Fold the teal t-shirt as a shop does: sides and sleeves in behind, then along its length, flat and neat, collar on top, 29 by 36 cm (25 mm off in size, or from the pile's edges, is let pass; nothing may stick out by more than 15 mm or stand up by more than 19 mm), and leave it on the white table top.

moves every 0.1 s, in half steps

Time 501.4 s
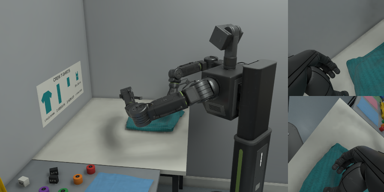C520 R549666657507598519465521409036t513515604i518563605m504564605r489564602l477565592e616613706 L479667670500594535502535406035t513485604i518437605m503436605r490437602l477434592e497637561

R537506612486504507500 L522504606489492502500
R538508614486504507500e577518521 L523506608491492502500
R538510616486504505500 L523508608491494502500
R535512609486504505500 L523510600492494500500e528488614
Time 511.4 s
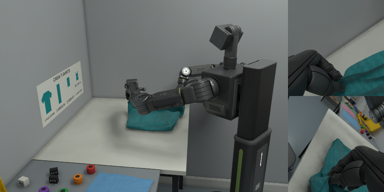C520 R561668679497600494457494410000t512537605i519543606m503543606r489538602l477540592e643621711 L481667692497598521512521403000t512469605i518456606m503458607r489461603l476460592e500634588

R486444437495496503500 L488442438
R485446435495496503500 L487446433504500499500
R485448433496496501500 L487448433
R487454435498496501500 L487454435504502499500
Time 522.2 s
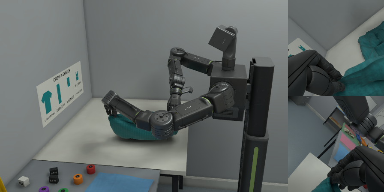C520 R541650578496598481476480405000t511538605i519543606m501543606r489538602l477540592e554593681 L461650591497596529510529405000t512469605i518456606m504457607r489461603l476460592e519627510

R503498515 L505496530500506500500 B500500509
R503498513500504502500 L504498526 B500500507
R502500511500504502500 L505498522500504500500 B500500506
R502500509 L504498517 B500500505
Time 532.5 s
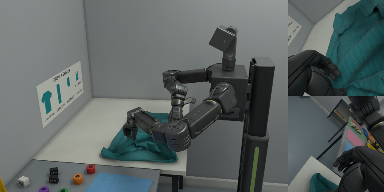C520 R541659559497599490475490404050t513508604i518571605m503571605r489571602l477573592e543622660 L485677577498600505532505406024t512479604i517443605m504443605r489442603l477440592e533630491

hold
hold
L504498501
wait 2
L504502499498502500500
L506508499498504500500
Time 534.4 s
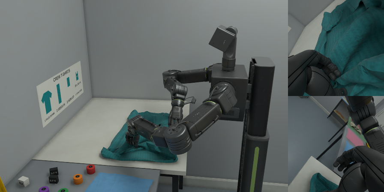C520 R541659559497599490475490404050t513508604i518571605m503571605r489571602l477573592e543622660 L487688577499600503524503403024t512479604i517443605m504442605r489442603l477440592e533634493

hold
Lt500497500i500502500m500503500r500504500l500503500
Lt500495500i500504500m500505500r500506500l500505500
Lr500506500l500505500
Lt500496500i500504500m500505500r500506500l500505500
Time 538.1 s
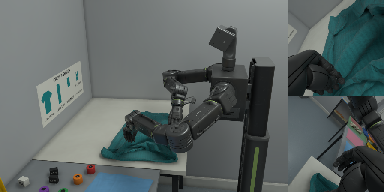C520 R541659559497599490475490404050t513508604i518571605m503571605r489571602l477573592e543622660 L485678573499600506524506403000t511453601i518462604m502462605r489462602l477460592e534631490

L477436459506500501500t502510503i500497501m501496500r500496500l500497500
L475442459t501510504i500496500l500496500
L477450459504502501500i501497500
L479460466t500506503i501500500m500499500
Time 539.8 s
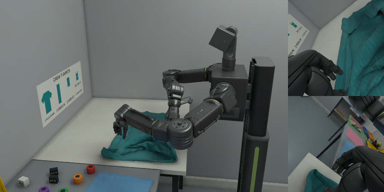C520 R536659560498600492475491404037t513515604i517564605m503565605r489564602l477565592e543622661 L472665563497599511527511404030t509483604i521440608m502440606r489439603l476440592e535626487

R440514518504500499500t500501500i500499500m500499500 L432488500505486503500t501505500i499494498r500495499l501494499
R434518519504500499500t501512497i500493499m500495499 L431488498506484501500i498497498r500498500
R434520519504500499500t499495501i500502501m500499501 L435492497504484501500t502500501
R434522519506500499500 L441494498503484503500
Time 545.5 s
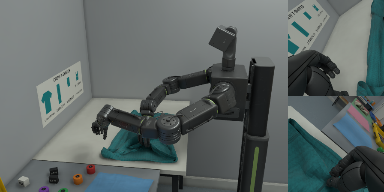C520 R503682567500600501475501403000t514531605i518542606m508544607r490538602l476540592e543630654 L448664561493599513546515412035t512485604i517437605m503437605r489436602l477435591e525627500

R486440466486500505500
R484446463487500503500
R487456462487500503500
R488466466
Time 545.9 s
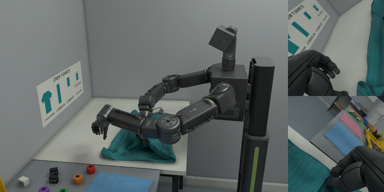C520 R500673560499600494475494403000t514531605i518542606m508544607r490538602l476540592e542628650 L448664561493599513546515412035t512485604i517437605m503437605r489436602l477435591e525627500

R492476473493500502500
R496484483
R500490492496502501500
R500496498
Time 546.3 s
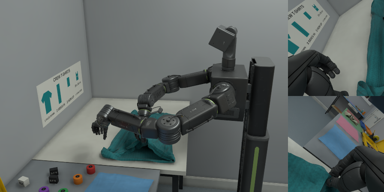C520 R499670557498600491475491404000t514531605i518542606m508544607r490538602l476540592e542627648 L448664561493599513546515412035t512485604i517437605m503437605r489436602l477435591e525627500

hold
hold
hold
hold
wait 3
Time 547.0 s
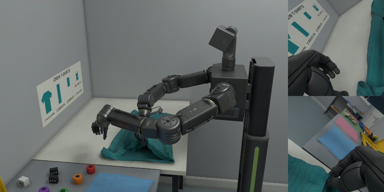C520 R499670556498599490474490404000t514531605i518542606m508544607r490538602l476540592e542628648 L448664561493599513546515412035t512485604i517437605m503437605r489436602l477435591e525627500

L502504507498496500500
L501512513498494500500
L501522523496488499500e493502513
L499532529495484497500e489500518
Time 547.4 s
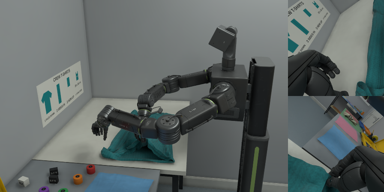C520 R499670556498599490474490404000t514531605i518542606m508544607r490538602l476540592e542628648 L447666563494599512550513414035t512485604i517437605m503437605r489436602l477435591e525628501

L498544533491480496500
L498552534489478493500
L498558533489476493500
L499562529489476493500
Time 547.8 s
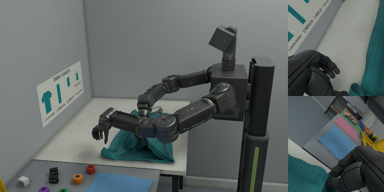C520 R499670557498599490474490404000t514531605i518542606m508544607r490538602l476540592e542628648 L447675568497600506560507420035t512485604i517437605m503437605r489436602l477435591e523628505

L501564521489478493500m500501500
L503564513489484493500
L502560507
L503554505493496496500
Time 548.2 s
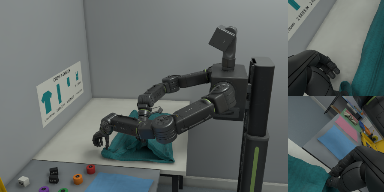C520 R499670556498599490474490404000t514531605i518542606m508544607r490538602l476540592e542628648 L446685570500600501567500426034t512485604i517437605m503438605r489436602l477435591e522631509

L503544503
L503532503
L502520500498500500500
hold
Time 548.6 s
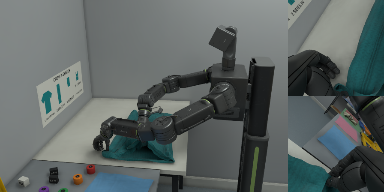C520 R499670556498599490475490404000t514531605i518542606m508544607r490538602l476540592e542628648 L446690570501600499567498426034t512484604i517437605m503438605r489436602l477435591e521634511

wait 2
Lt501499500
hold
Lt500497500i500502500m500503500r500503500l500504500
Lt500496500i500504500m500505500r500505500l500506500
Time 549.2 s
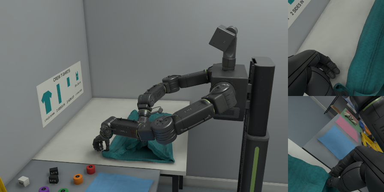C520 R499670556498599490474490404000t514531605i518542606m508544607r490538602l476540592e542628648 L446690570501600498567498426034t513484604i517437605m503438605r489437602l477436591e521634512

Lm500505500r500505500
Lt500496500i500504500m500505500r500505500l500505500
Lt500496500i500504500m500505500r500506500l500505500
Lt500496500m500505500r500506500l500505500
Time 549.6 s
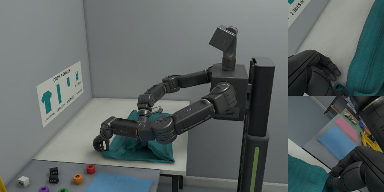C520 R499670556498599490475490404000t514531605i518542606m508544607r490538602l476540592e542628648 L446690570501600498567498426027t513483604i517442605m503445605r489444602l477443591e521634512

Lt500495500i500504500m500506500r500506500l500505500
Lt500495500i500504500m500506500r500506500l500505500
Lt500494500m500506500r500506500l500504500
Lt500494500i500504501m500506500r500506500l500504500
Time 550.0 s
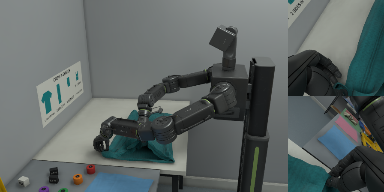C520 R499670556498599490475490404000t514531605i518542606m508544607r490538602l476540592e542628648 L446690570501600498567498426019t512481605i517447605m503452606r489451603l477449591e521634512

Lt500493500i500504501m500506500r500506500l500504500
Lt500493500i500505500m500506500r500506500l500504500
Lt501492499i500507499m500506499r500506500l500504500
Lt501492499i500507499m500506499r500506499l500505500
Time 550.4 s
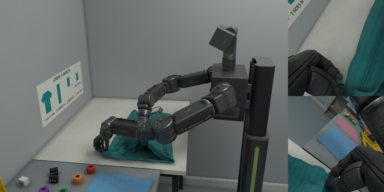C520 R499670556498599490474490404000t514531605i518542606m508544607r490538602l476540592e542628648 L446690570501600498567498426008t512476605i517452605m503458606r489458603l477453591e521634512

Lt501492500l500505500
Lt501498500i500505500l500505500
Li500504500l501504500
Li500504499m501502499
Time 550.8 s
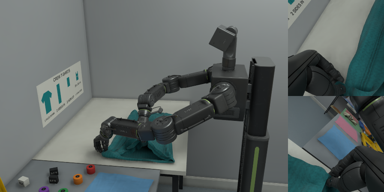C520 R499670556498599490474490404000t514531605i518542606m508544607r490538602l476540592e542628648 L446690570501600498567498426002t512474605i517458605m502461606r489462602l476459592e521634512

Lt501490498m501503499
Lt503477492i499507496m501506496
Lt505466484i499512493m501510494
Lt505463481i499515492m502511494
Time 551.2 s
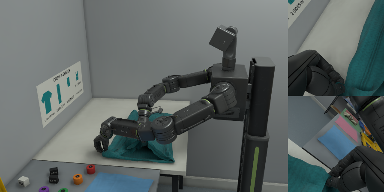C520 R499670556498599490474490404000t514531605i518542606m508544607r490538602l476540592e542628648 L446690570501600498567498426000t512471605i517460605m503461605r489462602l477460592e521634512

hold
hold
hold
hold
Li499518491
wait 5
Lt505466482
hold
hold
R505498497 L504494501
R508498492 L502482500501498502500
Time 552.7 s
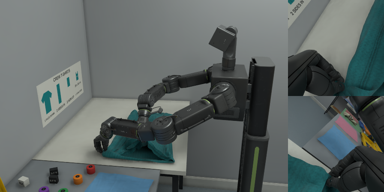C520 R499670556498599490474490404000t514531605i518542606m508544607r490538602l476540592e542628648 L446690570501600498567498426000t512469604i517459605m503461606r489462602l477460592e521634512

R512498484500498502500 L500468498505496503500m502511493
R518498478498498501500 L499454496507496506500
R526498469496500501500 L497448489508494508500
R531498464496500501500 L494446484508494508500
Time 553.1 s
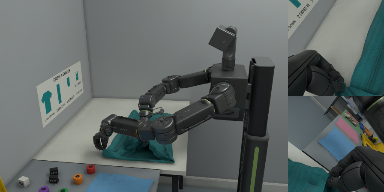C520 R501670553497599489475489404000t514531605i518542606m508544607r490538602l476540592e542628646 L446685569499600501569502427000t512469604i517458605m503461606r489462602l477460592e522632509

R537500459493500502500 L489450479508490508500e506480477
R539502458491500504500 L486456472507488506500
R546506455489500503500 L484460463507486506500
R550510456489500503500 L482466457505486505500
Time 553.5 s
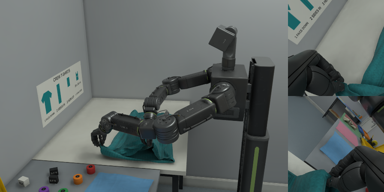C520 R507670546496599485475485404000t514531605i518542606m508544607r490538602l476540592e542629644 L443678565495600505573508432000t512469604i517458605m503461606r489462602l477460592e523629504

R554514455489500503500e503516486 L477468449504486507500
R554514455489500503500e504516484 L475474442504486507500
R553516457489500502500 L475480441504488507500
R551514461491500502500 L477486443505490505500
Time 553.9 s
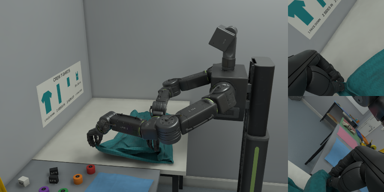C520 R514672540494598480475479405000t514531605i518542606m508544607r490538602l476540592e542632642 L440674557491599507577512437000t512469604i517458605m503461606r489462602l477460592e525628501

R542512469494500501500 L481490452503492505500
R534510477496500501500 L484494463503492503500
R522506487496500501500 L491496477
hold
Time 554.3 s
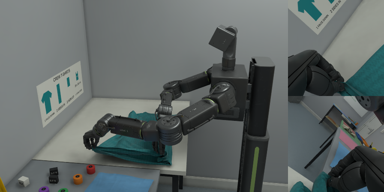C520 R520675535494597477475476406000t514531605i518542606m508544607r489538602l476540592e543635640 L436672549488599509580515441000t512468604i517458605m503461606r489462602l477460592e526628499

L501498496500500502500
Li498519490
hold
hold
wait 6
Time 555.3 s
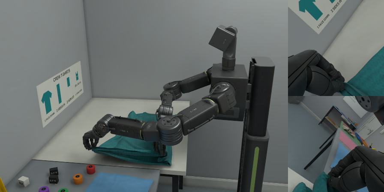C520 R521675534494597476475475406000t514531605i518542606m508544607r489538602l476540592e544635640 L436672548488599509580515441000t512468604i518459605m503460606r489462602l477460592e527628499

R490498498
R477498494
R459500492
R444502493
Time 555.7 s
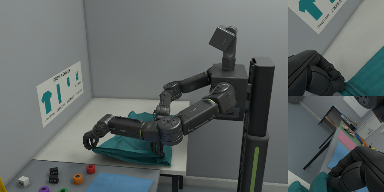C520 R518675533494597476475475406000t514531605i518542606m508544607r489538602l476540592e543635638 L436672548488599509580515441000t512468604i518459605m503460606r489462602l477460592e527628499

R433504496
R431506498
R438508502
R448512504
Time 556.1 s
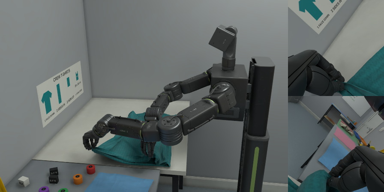C520 R506676532494597476475475406000t514531605i518542606m508544607r489538602l476540592e544634633 L436672548488599509580515441000t512468604i518459605m503460606r489462602l477460592e526628499

R464520512502500500500
R477530517504500499500
R488538526506500499500
R495544530506500499500
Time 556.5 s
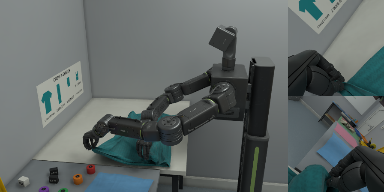C520 R501681535495597478476477406000t514531605i518542606m508544607r489538602l476540592e545636631 L436672548488599509580515441000t512468604i518459605m503460606r489462602l477460592e527628499

R501542531506500499500
R504536526e502510511
R504522517e501504506
R504510509502500500500
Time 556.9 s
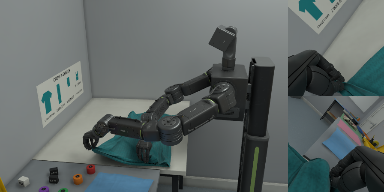C520 R501687538495598480476480405000t514531605i518542606m508544607r489538602l476540592e545638633 L436672548488599509580515441000t512468604i518459605m503460606r489462602l477460592e527628499

hold
hold
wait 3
Rt502524489i498490495m496495496r499506501l499505501
Rt500501498i500507500m496508498r499514502l498515501
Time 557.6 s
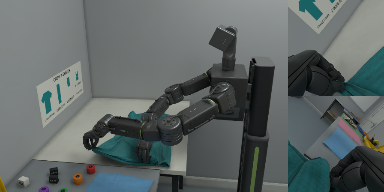C520 R501687539495598481476480405000t513531605i518543606m507545607r489539602l476541592e545638633 L436672548488599509580515441000t512468604i518459605m503460606r489462602l477460592e527628499

Rt499485500i500519500m497517499r498523501l500521501
Rt500481500i501519500m499515499r500518500l501520499
Ri500517500m499513500r501510499l502512499
Rt500492500i500507500r502506499l502506499
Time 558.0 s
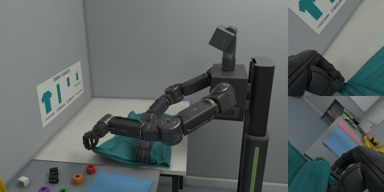C520 R501687539495598481476480405035t513515604i518563606m503562605r489561603l476563592e545638633 L436672548488599509580515441000t512468604i518459605m503460606r489462602l477460592e527628499

Rt500498500m500503500l501503499
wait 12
R503498503
hold
hold
hold
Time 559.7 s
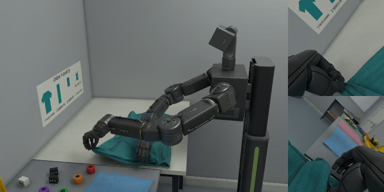C520 R501687539495598481476480405037t513515604i518564606m504564605r490564602l477566591e545638633 L436672548488599509580515441000t512468604i518459605m503460606r489462602l477460592e527628499

R502488500
R502478500
R502464499
R504458499
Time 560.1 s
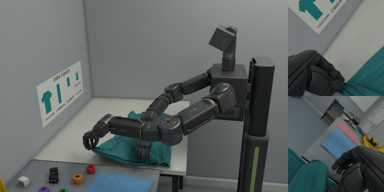C520 R501684539495598481476480405037t513515604i518564606m504564605r490564602l477566591e545637633 L436672548488599509580515441000t512468604i518459605m503460606r489462602l477460592e527628499

R507456498
R513458499502500499500
R525462498
R540466497504500499500
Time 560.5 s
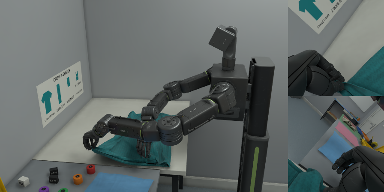C520 R503677538495598482475481405037t513515604i518564606m504564605r490564602l477566591e543633635 L436672548488599509580515441000t512468604i518459605m503460606r489462602l477460592e527628499

R557472495504500499500
R571478495504500499500
R578482494504500499500
R578488494
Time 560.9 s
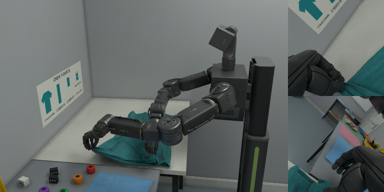C520 R514674537495599484475484405037t513515604i518564606m504564605r490564602l477566591e542630638 L436672548488599509580515441000t512468604i518459605m503460606r489462602l477460592e527628499

R569492496502500499500e502512509
R554494497502500499500e505518505
R535496498e504516501
R520498501e502508500
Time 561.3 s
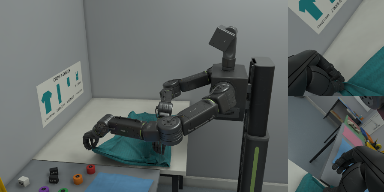C520 R521673537496599486475485404037t513515604i518564606m504564605r490564602l477566591e543632639 L436672548488599509580515441000t512468604i518459605m503460606r489462602l477460592e526628499

hold
hold
hold
R499500506t500503500i500496500m500497500r500497500l500497500
R495500513t500506499i500496499m500499499
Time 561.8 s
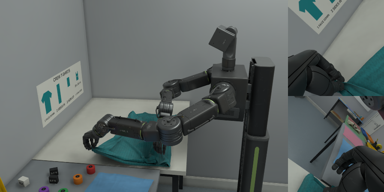C520 R522674537496599486475485404034t513516604i518562606m504562605r490563602l477564591e543632639 L436672548488599509580515441000t512468604i518459605m503460606r489462602l477460592e526628499

R490502522502500500500t501516497i500491498m500496499
R487502530t500504500i500497500m500499500
R482504539502500499500t501509498i500494499m500497500
R479504546504500499500t499493502i500504501m500500501
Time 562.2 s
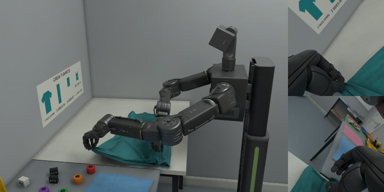C520 R519674542496599487475486404020t513526603i518556605m504560605r490561602l477563591e543632643 L436672548488599509580515441000t512468604i518459605m503460606r489462602l477460592e526628499

R475506552504500499500
R475506554504500499500
R478506548504500499500
R481504543
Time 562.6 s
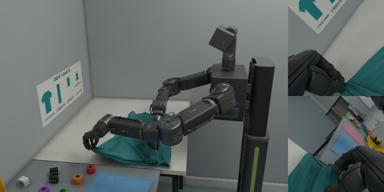C520 R515675550497599489475489404029t512519605i518561606m504560605r490561602l477563591e543632648 L436672548488599509580515441000t512468604i518459605m503460606r489462602l477460592e526628499

R486504534
R490502526502500499500
R494502517
R498500510
